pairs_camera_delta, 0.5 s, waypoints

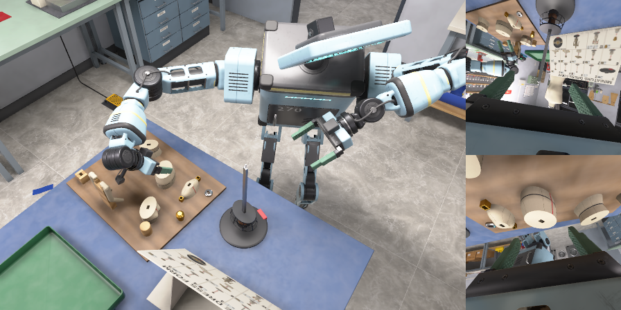R -269 31 1245, 39 10 91, -80 -45 39, 96. L 211 -14 1006, -83 53 17, 34 72 -60, 110. Base. Camera 1092, 0 -65 -76

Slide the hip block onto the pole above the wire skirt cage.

R: position x=+8 y=+33 z=+62 rotation rx=+0.0 ry=-0.9 rz=-0.6 | L: position x=+0 y=+1 z=+0 rotation rx=+0.1 ry=+0.1 rz=+0.1 | base forward=+0 left=+0 turn_left=+0.0
